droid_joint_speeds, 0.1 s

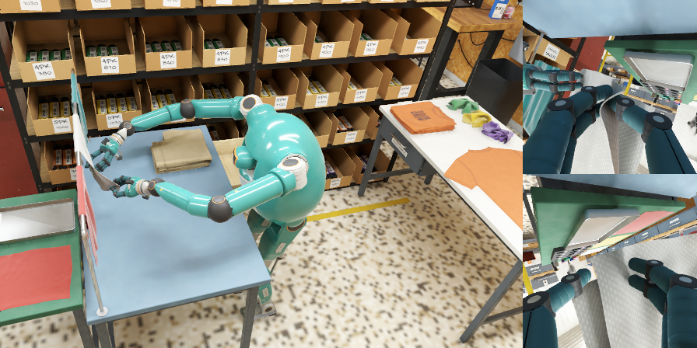R joints 70 51 -54 55 132 -27 -136, 758 -219 982, 72 60 -34, -54 80 26, 44, tips 0 -31 145, 12 30 146, -12 30 147. L joints 91 41 -83 80 43 -18 -19, 682 -45 1002, 66 -62 -42, 55 78 -30, 0, tips 0 5 146, 12 -5 147, -12 -6 147. Torso joints 472. Base. Camera 682 1374 2279, -31 -69 -65, -94 33 10

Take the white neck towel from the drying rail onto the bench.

[0.01, -0.03, 0.00, -0.02, -0.01, 0.01, 0.00, 0.65, 0.000, 0.000, 0.000, 0.000, 0.000, 0.000, 0.000, 0.000, 0.000, -0.03, -0.01, 0.05, -0.01, 0.04, -0.02, -0.08, 1.00, 0.000, 0.000, 0.000, 0.000, 0.000, 0.000, 0.000, 0.000, 0.000, 0.000, 0.000, 0.000, 0.00]
